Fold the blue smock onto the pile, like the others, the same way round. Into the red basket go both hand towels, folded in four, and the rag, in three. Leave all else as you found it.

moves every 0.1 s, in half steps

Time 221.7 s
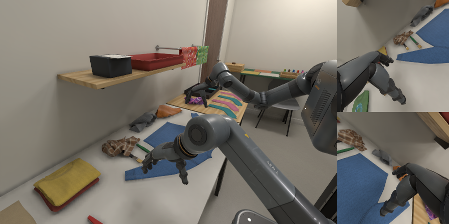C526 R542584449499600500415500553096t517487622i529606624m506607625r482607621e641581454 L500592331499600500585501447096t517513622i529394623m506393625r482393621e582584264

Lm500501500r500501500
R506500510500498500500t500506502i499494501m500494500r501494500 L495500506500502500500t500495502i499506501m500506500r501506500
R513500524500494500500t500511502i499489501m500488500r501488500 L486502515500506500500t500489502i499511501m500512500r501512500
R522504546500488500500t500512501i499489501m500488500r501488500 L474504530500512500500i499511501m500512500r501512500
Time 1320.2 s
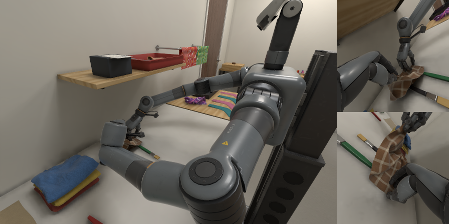C526 R449629429486599507433496426019t516528624i525564625m506564624r486562621e552563465 L448602390487591539527541413000t516458623i524448625m506452624r487452621e518557288

R502506501496498503500t501506500i500496500m500496500r500495500
R500506500i500495500m500496500r500495500
R499506502498500504500t501504500i500495500m500496500r500494500
Rt500505500i500495500m500496500r501494500
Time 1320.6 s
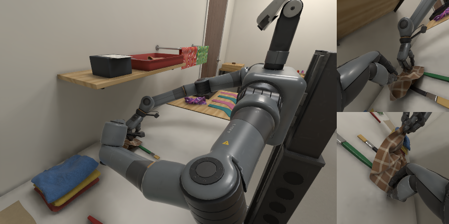C526 R449629429484598506433494426010t516532624i525558625m506559624r487555621e553564466 L448602390487591539527541413000t516458623i524448625m506452624r487452621e518556288

R499508502496500503500t500506500i500495500m500496500r501494500
Rt500506500i500495500m500495500r501494500
R500506500t501506500i499495500m500495500r500495500
Rt501507499i499494499m500495500
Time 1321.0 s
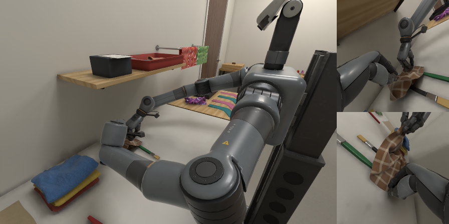C526 R449629429483598505433492426000t516537624i524553625m506553624r487548621e553564467 L448602391487591539527541413000t516458623i524448625m506452624r487452621e518557288

Rt501507499i499494499m500495500
Rt501507500m500495500
Rt501506500m500496500
Rt502510497i500495498m500497499
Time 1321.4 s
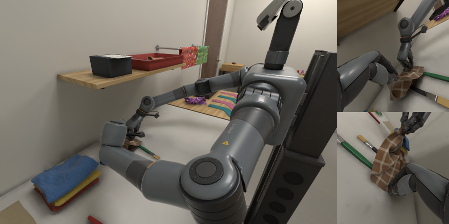C526 R449629429483598505433492426000t515540625i524551625m506550626r487548621e553564467 L448602390487591539527541413000t516458623i524448625m506452624r487452621e518557288

R500508500t504526488i499484493m500491495
Rt507540478i498476488m500487493
Rt508543475i498474486m500486492
hold
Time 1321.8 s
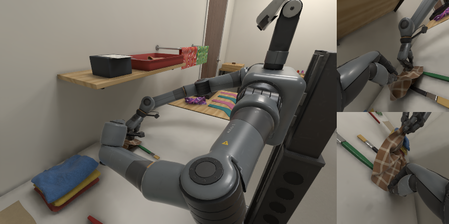C526 R449630429483598505433492426000t514545623i524548624m506550626r487548621e553565467 L448602390487591539527541413000t516458623i524448625m506452624r487452621e518557288

Rt509540476
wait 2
R500496500
R503490499501498503500
R503484499
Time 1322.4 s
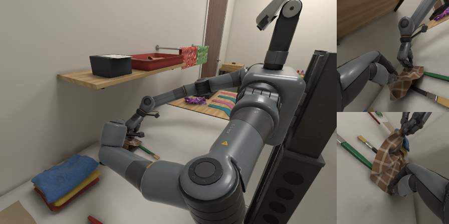C526 R449629429482598505434491425000t514545623i524548624m506551626r487548621e554564468 L448603390487591539527541413000t516458623i524448625m506452624r487452621e518557288

R502482501502500501500
R501480498502500501500
R501482498502500501500
R500488500t503497501i500503501m500500499r500504500
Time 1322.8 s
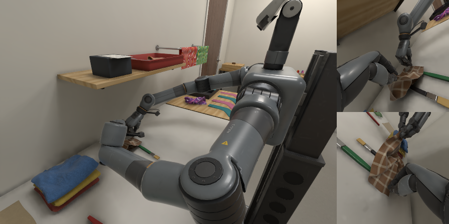C526 R449625429481598506434492425000t514545623i524548624m506551626r487548621e554562470 L448603390487591539527541413000t516458623i524448625m506452624r487452621e518556288

hold
Rt503498500i500502500
Rt501500499m500500499
Ri500501499
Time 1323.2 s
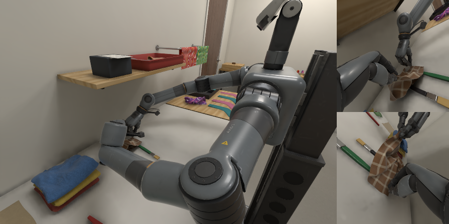C526 R449625429481598506434492425000t515541624i524551625m506551625r487551621e554561470 L448603390487591539527541413000t516458623i524448625m506452624r487452621e518556288

Rt502510496i500496498m500498498
Rm500497499
Rt501504499i500498500m500499500
Rt501500500i500501500m500501500r500502500
Rt501490501i501509501m500510501r499509500
R499500497501502498500t501482501i501516502m500515501r498518500
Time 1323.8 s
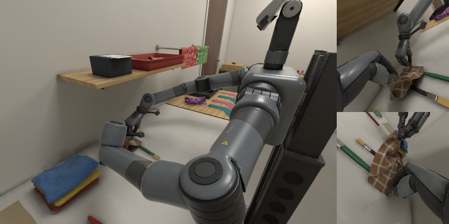C526 R449625429481598506434492425000t516541623i524554625m506554625r487554621e554561470 L448603390487591539527541413000t516458623i524448625m506452624r487452621e518556288

R499502497502502496500t500480500i502516500m500517500r499515500
R498502499504500496500i501512499m500512499
R498504499t500494500r499505500
R498504499502500496500t501499500
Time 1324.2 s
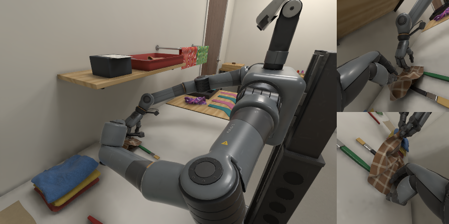C526 R449625429484598508433495426032t516522623i526571625m506571625r485569621e552561468 L448603390487591539527541413000t516458623i524448625m506452624r487452621e518556288

R498506499502502496500
R498506499502502496500
R500508500502500496500
R500508500
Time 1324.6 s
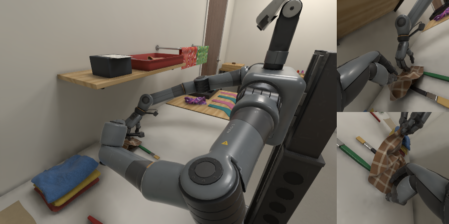C526 R449627429487599509433498426033t517522623i526572625m506572625r485571621e551561465 L448603390487591539527541413000t516458623i524448625m506452624r487452621e518556288

R500510500
R500512500
R500510500
hold
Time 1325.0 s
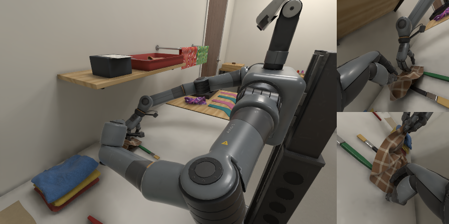C526 R449629429487599509433498426033t517522623i526572625m506572625r485571621e551562464 L448603390487591539527541413000t516458623i524448625m506452624r487452621e518556288

hold
hold
R500502500
R500504500
R500506500
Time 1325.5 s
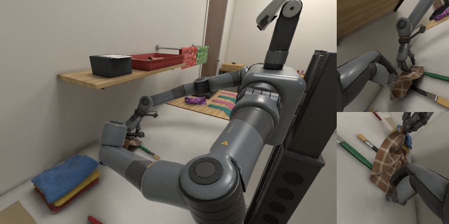C526 R448629428487599509433498426033t517522623i526571625m506572625r485571621e551562464 L448603390487591539527541413000t516458623i524448625m506452624r487452621e518556288

R499508502
hold
R501506503
hold
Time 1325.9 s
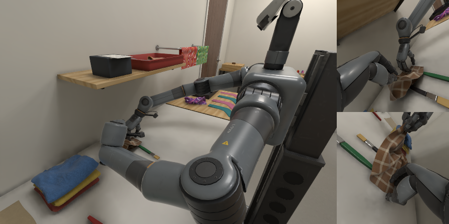C526 R448629428487599509433498426032t517522623i526571624m506572625r485571621e551563463 L448602390487591539527541413000t516458623i524448625m506452624r487452621e518557288

hold
Rt500501500m500499500r500499500
Rt500505500i500496500m500495500r501494500
hold
Rt500505500m500495500r501494500
Rt500504500i500496500m500495500r501494500
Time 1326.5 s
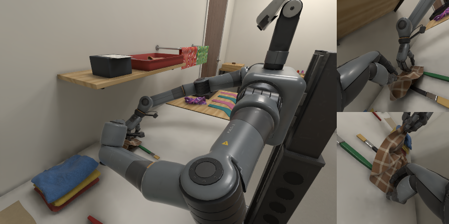C526 R448629428487599509433497426024t517527623i526569625m506567625r486565621e551563463 L448603390487591539527541413000t516458623i524448625m506452624r487452621e518557288

Rt500503500i500496500m500495500r501494500
Rt500503500i500495500m500495500r501494499
Rt500504500i500495500m500495500r501494499
Rt500504500i499495500m500495500r501494500
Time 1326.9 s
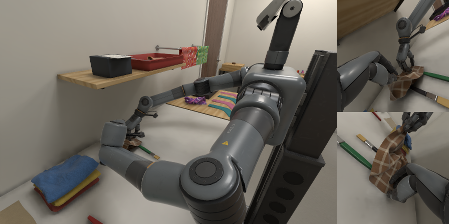C526 R448629428487599509433497426016t517531623i525566625m506561625r486558621e551563463 L448602390487591539527541413000t516458623i524448625m506452624r487452621e518557288

Rt500504500i499494500m500495500
Rt500504500i499493500m500494500r500495500
R503510504t500504500i499493499m500494500r501494500
Rt500504500i499492499m500494500r501494500
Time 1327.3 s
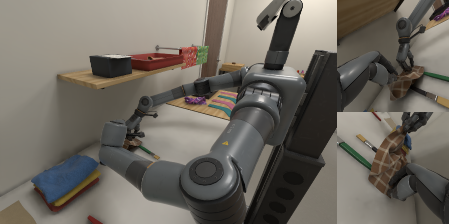C526 R448629428486599509433497426005t517536624i525561625m506554625r487552621e551563463 L448602390487591539527541413000t516458623i524448625m506452624r487452621e518556288

R502508505t500504500i499492499m500494499
R502508505t500504500m500495500
Rt500505500i499494500
Rt500505500i499494500m500498500
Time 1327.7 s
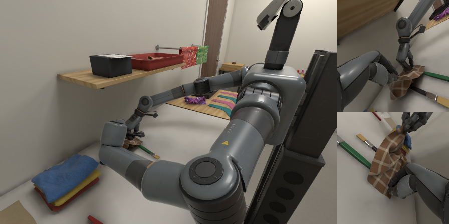C526 R448629428487599509433497426000t517539624i524554625m506549625r487548621e551563463 L448602390487591539527541413000t516458623i524448625m506452624r487452621e518557288

Rt500506500i499493499
Rt500506500i500495499
Rt502519492i499488495m500494496
R501510503t505533483i498480491m500489494
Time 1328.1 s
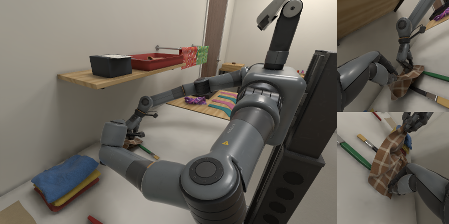C526 R448629428487599509433498426000t516542625i524551625m506549626r487548621e551563463 L448602390487591539527541413000t516458623i524448625m506452624r487452621e518557288

Rt507542474i498474486m500486491
R501508503
hold
Rt509538476
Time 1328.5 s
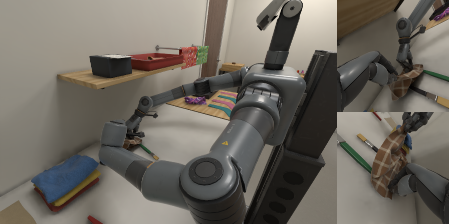C526 R448630428487599509433498426000t515546623i524549625m506550626r487548621e551563463 L448602390487591539527541413000t516458623i524448625m506452624r487452621e518557288

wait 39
R501504503
R501498503499502497500
R500492504
R500486504498502499500
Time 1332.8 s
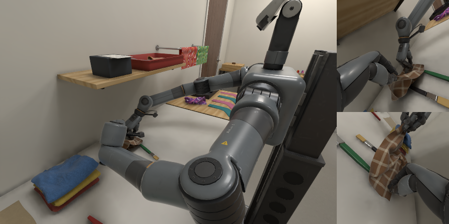C526 R448629429488599508432498427000t515546623i524550625m506550626r487548621e551562464 L448603391487591539527541413000t516458623i524448625m506452624r487452621e518557288

R502488501
hold
hold
Rt502496500i500502500m500502499r500504500
Rt501495500i500503500
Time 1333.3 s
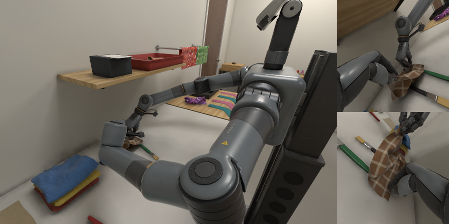C526 R449628429488599508432498427000t515545623i524550625m506550625r487548621e551561465 L448603390487591539527541413000t516458623i524448625m506452624r487452621e518556288

R502498501t501496500i500503500m500503500
R502494501499502497500t500492500i501507501m500508501r499507500
R501490503497504496500t500484501i501515501m500518502r499514501
R503488504496504496500t500480500i502519500m500519500r498517500
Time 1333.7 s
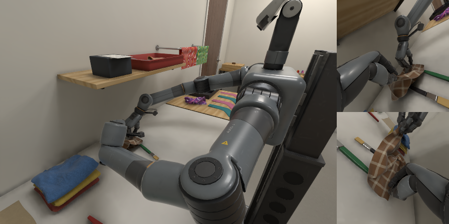C526 R449626429490599507431498428007t516535623i525559626m506559626r487557621e551561465 L448603390487591539527541413000t516458623i524448625m506452624r487452621e518556288

R506490505497504496500m500514499r499512499
R507492508497504496500t501492500r499510499
R510494507497504496500
R511496510497506496500
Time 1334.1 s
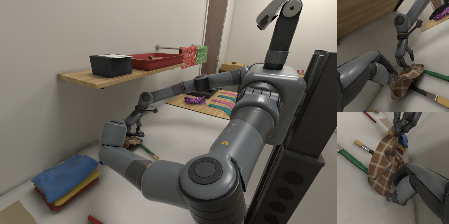C526 R450625430493600505428498430036t516520623i526573625m506573625r485572621e552559468 L448603390487591539527541413000t516458623i524448625m506452624r487452621e518556288

R512496508497506496500t501501500
R509496509i500499500
R506498505498502499500
hold
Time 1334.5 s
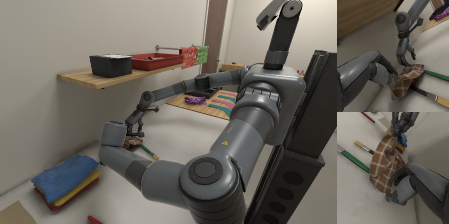C526 R452624432494600504426499432035t517521623i526572625m506573625r485573621e553559471 L448603390487591539527541413000t516458623i524448625m506452624r487452621e518557288

hold
hold
R501502498
R502506496
R501510494500502500500
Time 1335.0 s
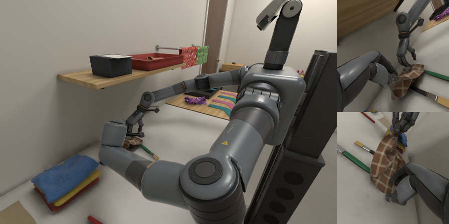C526 R453625431494600504426498433035t517521623i526572625m506573625r485573621e553559471 L448603390487591539527541413000t516458623i524448625m506452624r487452621e518557288

R500514491
R501516494499502502500
R502516496
R500514500
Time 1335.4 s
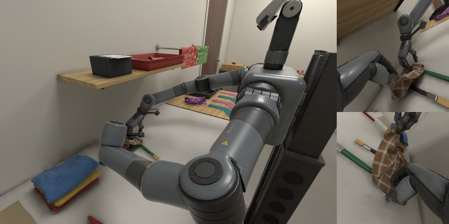C526 R453628430494600503425498434035t517521623i526572625m506573625r485573621e553561470 L448603390487591539527541413000t516458623i524448625m506452624r487452621e518556288

R500510500
hold
hold
hold
R502502501
